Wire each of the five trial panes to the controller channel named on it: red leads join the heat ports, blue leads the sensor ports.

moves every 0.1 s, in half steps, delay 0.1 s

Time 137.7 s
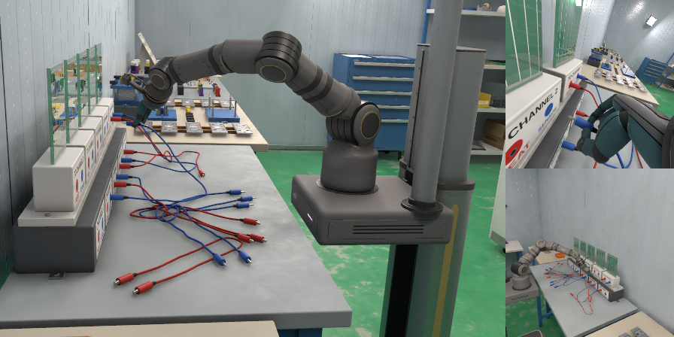C515 R421578625452588501501499600001t515528590i515547591m506538553e512523557

R464512506
R481508502
Rt502512494i503488493m500500499
Rt501507497i501492496
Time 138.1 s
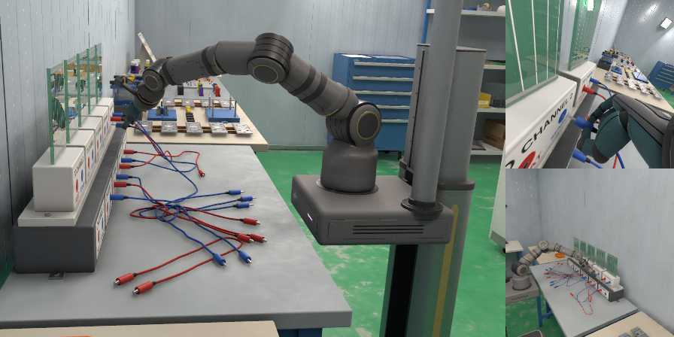C515 R415580627451587497493499600001t515528590i515547591m506538553e508524563

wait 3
R500500500
hold
hold
R500500500500492492500
R498498500501488488500
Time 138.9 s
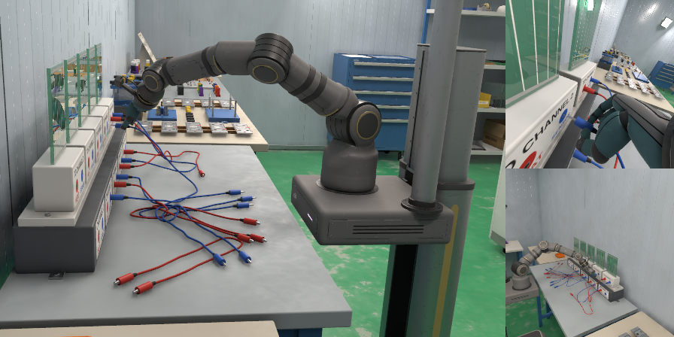C515 R415580626451587497493500600002t515528590i515548592m506538552e508524563

R494498499501488488500
R490498498
R486500497
R484500499
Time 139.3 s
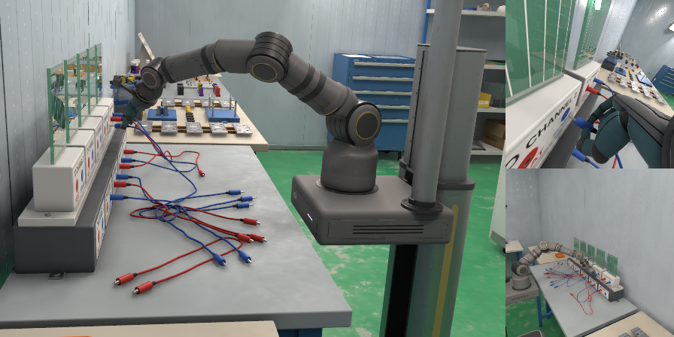C515 R414580626456590495487500599002t515528590i515548592m506538552e508524565

R488500499
R490498500
hold
hold
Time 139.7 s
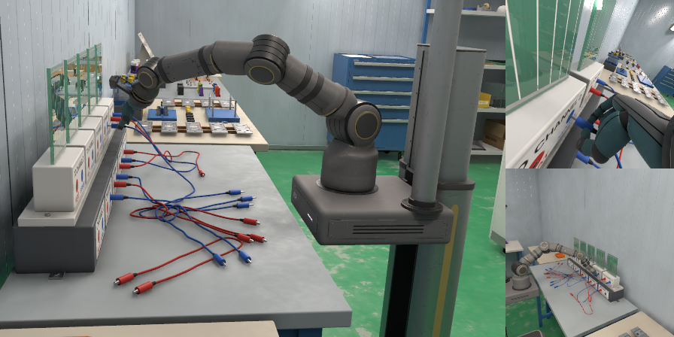C515 R413580626457590495487500599002t515528590i515548592m506538552e507525566

Rt501510496i502490494
Rt502512495i503488493
Rt502513494i503487492
Rt502515493i503486491
R492502498488498497500t502518490i504483488
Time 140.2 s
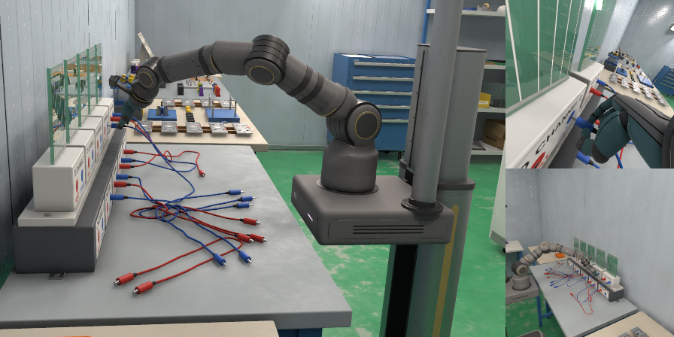C515 R412580626457590495487500599001t515528590i515547592m506538552e506525566

R484502499469498493500i504482487
R478500499449496491500t502519490
R482498500439496491500t503519490
hold
